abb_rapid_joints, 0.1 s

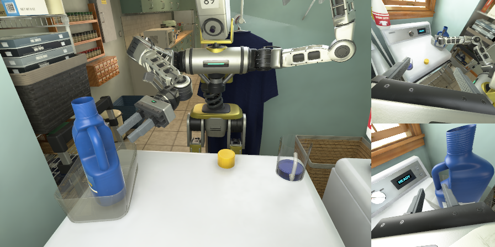R joints 113 13 -125 71 49 -78 -75, 688 -206 1181, 75 -57 -33, -61 -79 0, 44. L joints 108 67 -19 103 -60 107 18, 272 286 1463, 62 -63 -47, -71 -70 0, 110. Torso joints 473. Camera 1144 30 1453, -87 -16 -46, -15 99 -5
T_ROB_R: MoveAbsJ [112.7,13.0,-125.0,70.8,48.7,-77.7,-74.6], vmax, fine, tool0;
T_ROB_R: g_MoveTo 44.1;
T_ROB_L: MoveAbsJ [108.4,66.8,-19.3,102.7,-60.0,106.8,18.0], vmax, fine, tool0;
T_ROB_L: g_MoveTo 110.0;
Set_torso [472.8];

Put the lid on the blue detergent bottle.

T_ROB_R: MoveAbsJ [114.6,22.1,-124.9,85.8,34.3,-70.8,-71.7], vmax, fine, tool0;
T_ROB_L: MoveAbsJ [108.8,66.5,-19.5,102.4,-60.2,107.0,18.1], vmax, fine, tool0;
Set_torso [471.7];
